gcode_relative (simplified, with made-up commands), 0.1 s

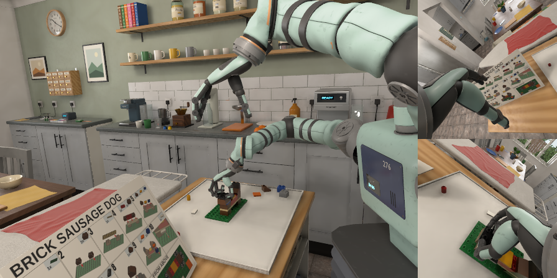R 500 -297 937, -2 26 -96, 89 -44 -14, 18, tips 14 17 91, 14 59 91, 5 37 57. L 486 107 1300, 0 0 -100, -100 0 0, 81, tips 13 10 103, 18 -89 104, 3 -90 105. Base. Camera 494 699 1385, 4 -97 -22, -100 -3 -6

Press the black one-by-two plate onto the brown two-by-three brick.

T1 G91 G1 X-0.5 Y0.0 Z3.0 A0.0 B0.0 C0.0 S21.1
